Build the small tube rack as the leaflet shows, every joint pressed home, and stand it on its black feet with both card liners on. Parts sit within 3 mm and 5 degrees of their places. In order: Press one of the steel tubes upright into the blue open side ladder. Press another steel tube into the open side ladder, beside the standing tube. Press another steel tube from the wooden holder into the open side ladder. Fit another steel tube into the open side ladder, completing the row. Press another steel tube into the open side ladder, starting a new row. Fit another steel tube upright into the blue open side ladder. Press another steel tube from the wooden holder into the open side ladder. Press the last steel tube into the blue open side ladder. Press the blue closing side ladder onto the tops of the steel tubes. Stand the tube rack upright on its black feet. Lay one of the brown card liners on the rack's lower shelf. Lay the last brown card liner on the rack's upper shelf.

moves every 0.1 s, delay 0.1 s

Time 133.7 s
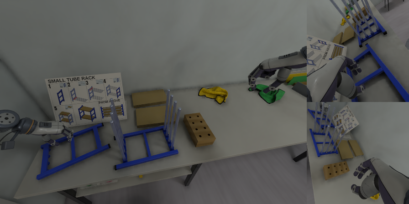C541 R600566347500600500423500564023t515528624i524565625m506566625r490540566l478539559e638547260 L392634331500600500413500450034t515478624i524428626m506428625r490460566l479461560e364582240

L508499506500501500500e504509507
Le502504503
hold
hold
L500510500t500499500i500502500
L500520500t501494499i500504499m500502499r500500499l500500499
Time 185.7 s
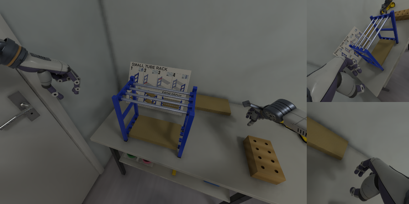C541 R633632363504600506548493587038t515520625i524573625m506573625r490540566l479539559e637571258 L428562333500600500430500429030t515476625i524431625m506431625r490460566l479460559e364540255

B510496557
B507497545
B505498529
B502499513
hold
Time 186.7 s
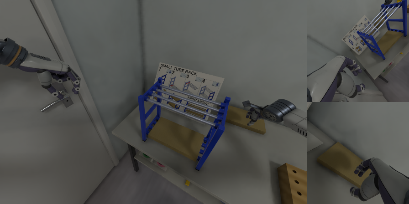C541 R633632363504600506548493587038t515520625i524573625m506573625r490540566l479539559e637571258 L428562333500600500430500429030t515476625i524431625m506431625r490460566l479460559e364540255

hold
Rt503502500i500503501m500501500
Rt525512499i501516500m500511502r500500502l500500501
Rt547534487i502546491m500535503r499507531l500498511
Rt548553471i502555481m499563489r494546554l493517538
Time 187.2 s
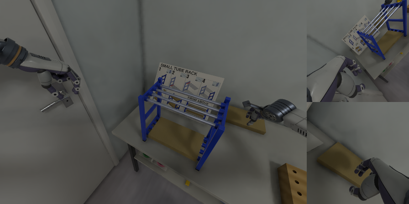C541 R633632363504600506548493587039t523523625i524579626m506576626r490540567l479539560e637571258 L428562333500600500430500429030t515476625i524431625m506431625r490460566l479460559e364540255

Rt523562458i501544477m498562477r494591535l484558540
Rt492553461i500525480m498540476r494591500l481577515
Rt484531477i500512489r496556478l485560489
Rt491510493i500502499m499500500r500511493l495524487
Rt499496506i501493507m500475517r500494505l499508493
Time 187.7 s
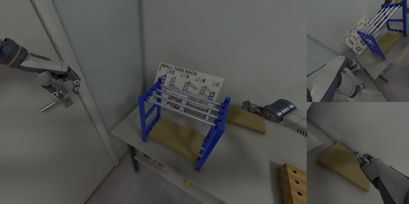C541 R633632363504600506548493587030t561601576i526641599m504651605r483637605l460612595e637571258 L428562333500600500430500429030t515476625i524431625m506431625r490460566l479460559e364540255

Rt494488513i502480516m500427520r503450518l503485509
Rt485483516i503479515m501399482r506410493l512441509
Rt476483511i501478513m501421446r506414453l518422478
Rt481489506m501467443r501455440l514445455
Rt491494502i500492504r500491462l509481461
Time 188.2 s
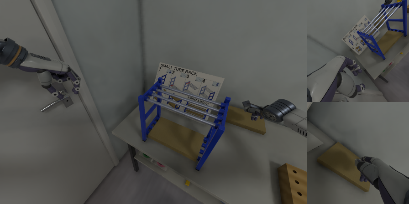C541 R633632363504600506548493587000t542585593i529618617m505544595r489546598l469555597e637571258 L428562333500600500430500429030t515476625i524431625m506431625r490460566l479460559e364540255

Rr501501488
Rt500498501m500500497r501501496l501500496
R503502506t500498500
R510507518l500500498
R517512532l500500498
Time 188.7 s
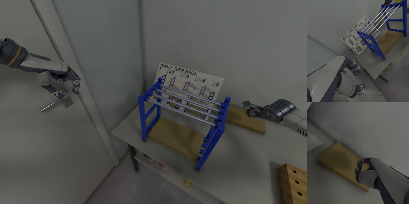C541 R634632364504600506548493587000t533579595i529610621m505540564r490538559l478537558e637571259 L428562333500600500430500429030t515476625i524431625m506431625r490460566l479460559e364540255

R522516542
R525519546l500501498
R526520547
R521521539
R513523525
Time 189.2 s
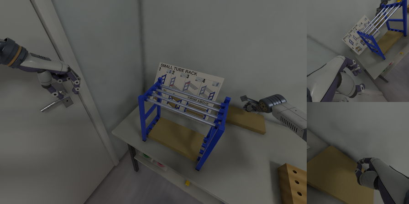C541 R644640383503600506548494588000t533578595i529610621m505540564r490538559l478538555e626580277 L428562333500600500430500429030t515476625i524431625m506431625r490460566l479460559e364540255

R506524511
R503520503
R501514500
R500507499
R498503498
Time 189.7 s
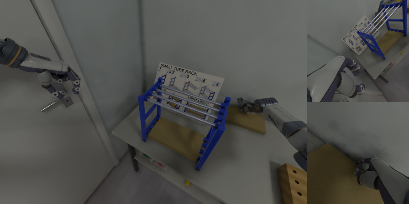C541 R648650390503600506548493588000t533578595i529610621m505540564r490538559l478538554e617584287 L428562333500600500430500429030t515476625i524431625m506431625r490460566l479460559e364540255

R497500496
R496500493
R496500492
R496500492
R496500492
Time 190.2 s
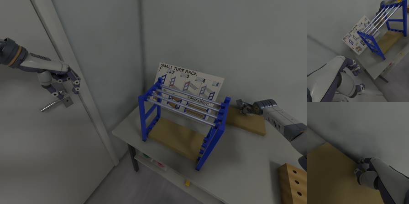C541 R646650387504600506548493587000t533578595i529610621m505540564r490538559l478538554e620585283 L428562333500600500430500429030t515476625i524431625m506431625r490460566l479460559e364540255

R495500492
R496500492
R496495493e508494492
R499487495
R503479494498500501500
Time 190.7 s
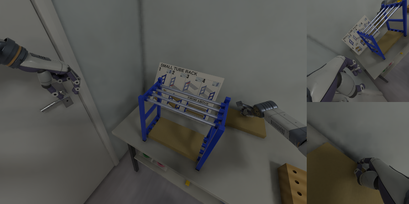C541 R644650384504600506548493587000t533578595i529610621m505540564r490538559l478538554e623584279 L428562333500600500430500429030t515476625i524431625m506431625r490460566l479460559e364540255

R510477488496500503500
R514479482494500504500
R515484481494500503500
R511490486496500502500
R506495493498500502500
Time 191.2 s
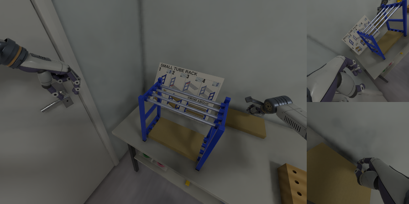C541 R649641377500600500548500588000t533578595i529610621m505540564r490538559l478538554e628578274 L428562333500600500430500429030t515476625i524431625m506431625r490460566l479460559e364540255

R502499498499500501500
hold
hold
hold
Rt500493508i499503498m500500504r500500501
Rt499464528i497509495m500506525r499499512l500499502
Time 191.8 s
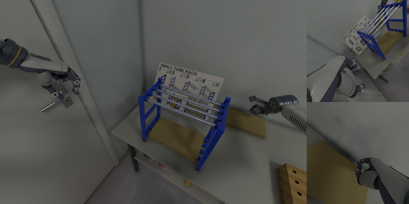C541 R650640375499600498548503588000t533578595i529610621m505540564r490538559l478538554e629578273 L428562333500600500430500429030t515476625i524431625m506431625r490460566l479460559e364540255

Rt491422528i494516489m499535547r498516544l500501527
Rt484405507i494516488m498578540r497561554l496532550
Rt485423486i495511491m499578518r498591529l491577534
Rt492458481m500553495r499573500l491580504
Rt496484489m500522492r500535488l495552479
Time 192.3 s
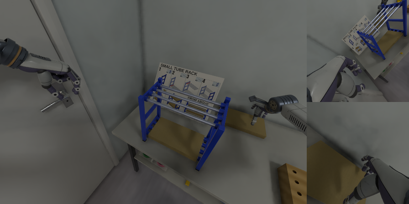C541 R650640375499600498548503588096t519480618i522628608m504609616r487594617l473571606e629578273 L428562333500600500430500429030t515476625i524431625m506431625r490460566l479460559e364540255

Rr500511494l500519484
Rt499498498l501507492
Rt499500498r500502499
R500501500t497500498
R499513499t500500499
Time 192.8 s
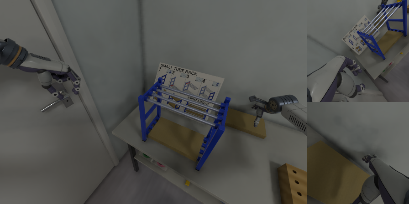C541 R650640375499600498548503588096t515463607i521630607m504630608r487631605l469624584e629578273 L428562333500600500430500429030t515476625i524431625m506431625r490460566l479460559e364540255

R498527498
R498534498
R500530499
R500522499
R500515499
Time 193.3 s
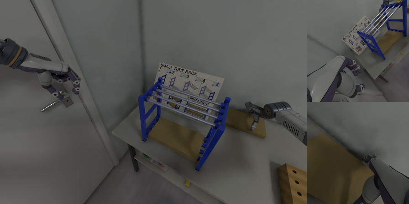C541 R649649375499600498548503588096t515464606i521630607m504630608r487631605l469625583e627582275 L428562333500600500430500429030t515476625i524431625m506431625r490460566l479460559e364540255

R500508500
hold
R500502500
hold
Ri501499500
R499502497
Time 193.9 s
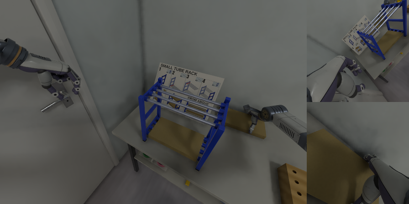C541 R650654375499600497548503588096t515463606i521630607m504630608r487631605l469625583e626584275 L429562333500600500430500429030t515476625i524431625m506431625r490460566l479460559e364540255

R496502492
R492502483i500499501
R487502471
R483502460i500498502e523484462
R479501453e523479459
